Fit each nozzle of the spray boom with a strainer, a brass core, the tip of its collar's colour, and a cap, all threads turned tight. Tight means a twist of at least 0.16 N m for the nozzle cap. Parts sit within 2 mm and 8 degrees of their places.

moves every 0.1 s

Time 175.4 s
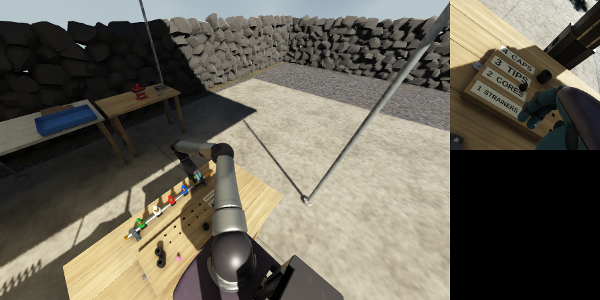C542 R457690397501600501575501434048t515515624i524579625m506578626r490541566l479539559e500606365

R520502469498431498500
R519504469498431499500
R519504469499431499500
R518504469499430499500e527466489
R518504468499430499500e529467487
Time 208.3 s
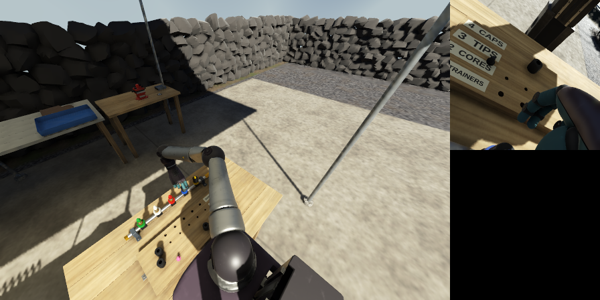C542 R439692384501600501569500428048t515515624i524578626m506579625r490540565l478539559e490610364

R520494474499429499500l501500501
R521499473499430498500
R521502473499430498500
R520503472498430499500
R520504472498430499500e521470494
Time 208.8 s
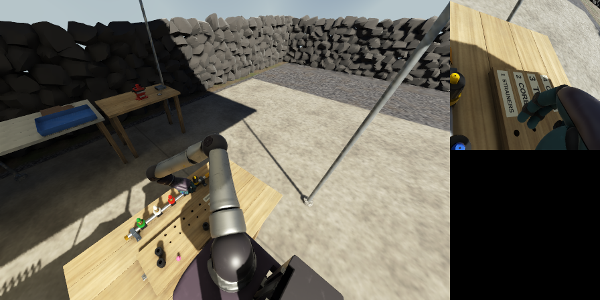C542 R447691373501600501597498523048t515515624i524578626m506578625r490540566l479539560e494593362

R520504472498431499500e525471494
R520504472499431499500e529472493
R520504472499430499500e533472491
R520505471499430499500e540473490
R520504471498430500500e546474486
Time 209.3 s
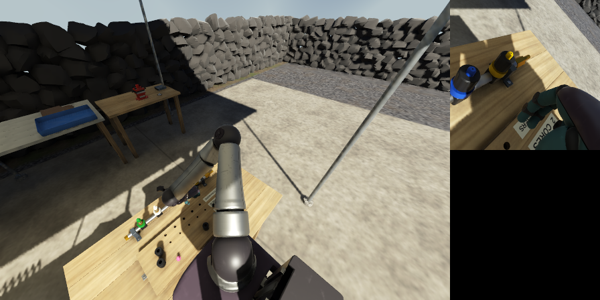C542 R455694362502600501530498595048t515515624i524578626m506578625r490540566l479539560e506581359

R519504471498430500500e552476484
R519504471498430500500e558478480
R519504471499430500500e562482477
R520504471499430500500e564487474
R521504471499430500500e563493473
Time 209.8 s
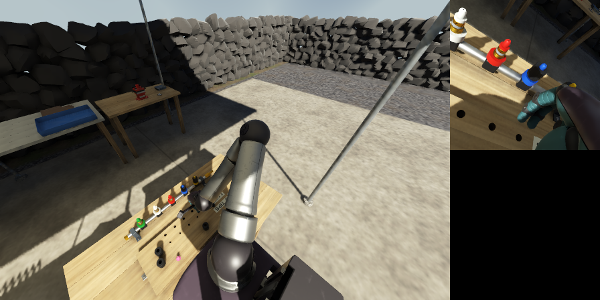C542 R462695351502600501433501574048t515515624i524578626m506578625r490540566l479539560e529572351

R521504472498430500500
R522505474498430500500
R523507475498430500500
R522510477499430500500e530528500
R520513479499430500500
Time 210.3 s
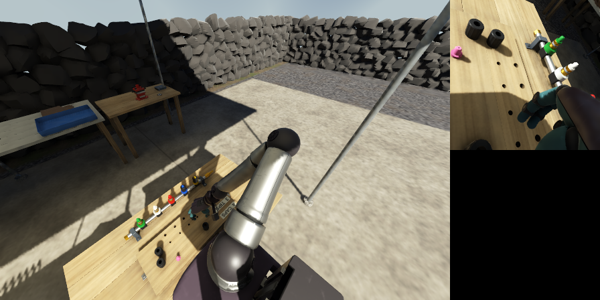C542 R471698338502600501402502480048t515515624i524578626m506578625r490540566l479539560e549576344

R515516483498436500500
R510518488498446500500
R506517493499462500500
R502514497499479500500
R500509498
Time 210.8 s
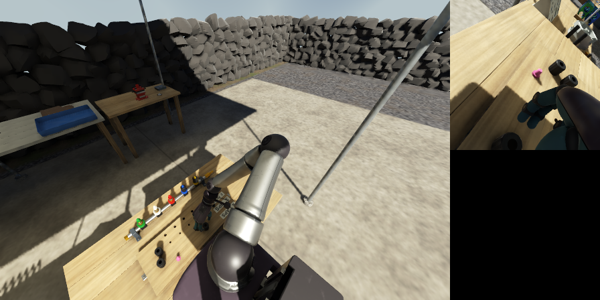C542 R476705333501600501440501420048t515515624i524578626m506578625r490540566l479539560e546587351

R500505499
hold
hold
hold
R499507500t500505500i500494500m500495500
R499513500
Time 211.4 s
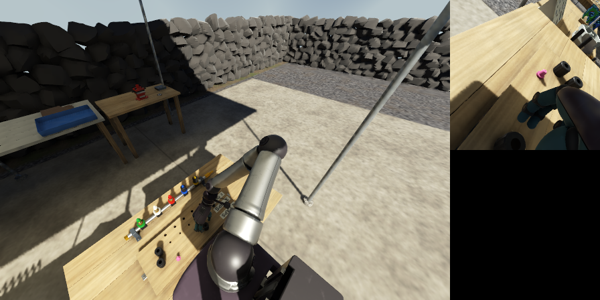C542 R475707333502600500441501419047t515516624i524577626m506578625r490540566l479539560e545588352

R500515500t500505500
R500511500t500504500i500494500m500496500
R500506499t500504500i500494500m500496500
Rt500504500i500494500m500496500
Rt500504500i500494500m500496500
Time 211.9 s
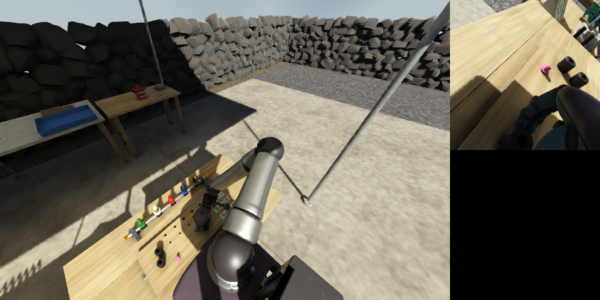C542 R475711333502600500441501419031t515522624i524568626m506570625r490540566l479539560e544592354

R501499499t500499500i500499500m500496500
R501495499m500496500
R500490499500499500500m500496500
R498482501500496500500m500496500
R494476503500492500500m500495500
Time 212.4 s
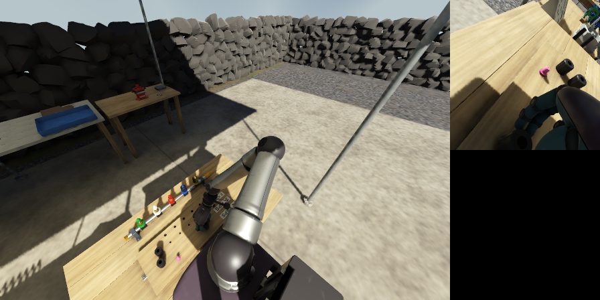C542 R475709333502600500443501418030t515521624i524567626m506565625r490540566l479539560e544590353

R484472510500486500500t500504500i500497500m500499500
R473470516500482500500t501510499i499495499m500499499r500500498l500500498
R462473524500479499500t501511498m500499498r500500497
R454477529500478499500i499495498m500497498l501500497
R449481532499477500500t500510498i499494498m500495498r500500497
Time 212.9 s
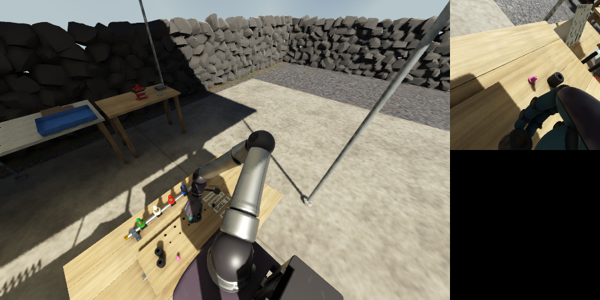C542 R464697341502600501465501406027t515523624i524566626m506565625r490540563l479539558e533586357

R448482533499477500500t500511498i499493498m500494498r500500497l501501498
R448483533500477500500l500500498
R448483533500477500500r500500497l500500498
R448483532500478500500t501513497l500500498
R448483533500478500500t501512498r500501497l500501498
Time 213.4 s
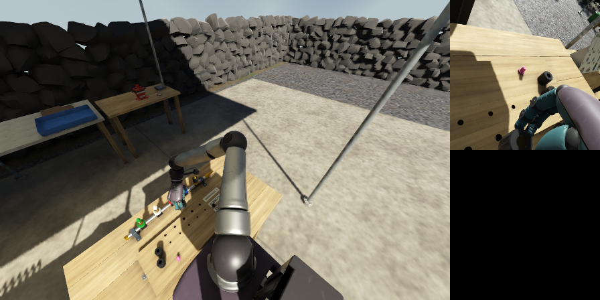C542 R442690355502600500499500400027t515523624i523565625m507564625r490540560l479540554e509592363

R448485533500478500500l500501498
R450489532500478500500t501513497i499493498r500501498l500501498
R457500527500481500500t501515496i499492498m499494498r500501498l500501498
R468511520500485500500t501517496m499493498
R481517512501491500500i499491498r500501499
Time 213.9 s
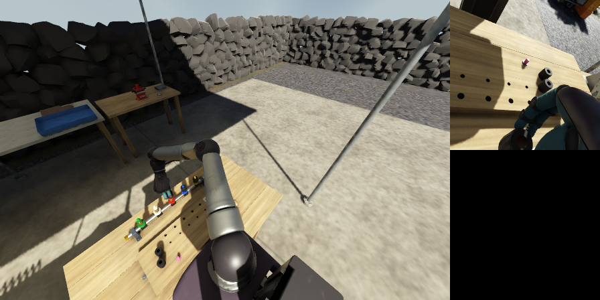C542 R422688368502600500528499404026t515524624i524565625m506564625r490542556l478542551e484602362

R492517506r499502499
R498511502t501513497i499492498m500494498
Rt501511498i499494498m500495498
hold
hold
